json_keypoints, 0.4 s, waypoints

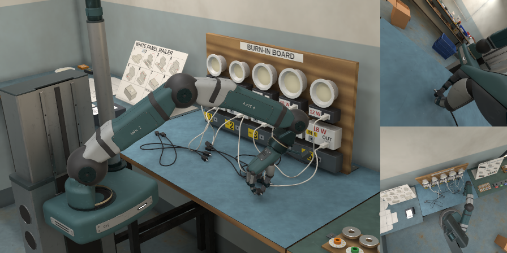R 366 393 32, -12 6 -99, -45 -89 0, 3, tips 15 33 124, 16 59 125, 6 44 70. Base. Camera 1169 -713 802, -65 66 -38, 73 68 -5
{"arm": {"points": [380.7, 385.9, 150.6, 371.0, 403.8, 31.7, 360.5, 382.9, 31.7], "thumb": [14.8, 33.0, 124.0], "index": [15.8, 58.9, 125.1], "middle": [6.2, 44.0, 69.9]}, "base": [0.0, 0.0, 0.000]}

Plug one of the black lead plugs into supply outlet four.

{"arm": {"points": [379.5, 375.2, 168.3, 369.2, 391.7, 49.4, 360.1, 373.9, 49.4], "thumb": [16.7, 45.6, 120.4], "index": [17.5, 48.3, 121.3], "middle": [6.3, 44.0, 66.0]}}
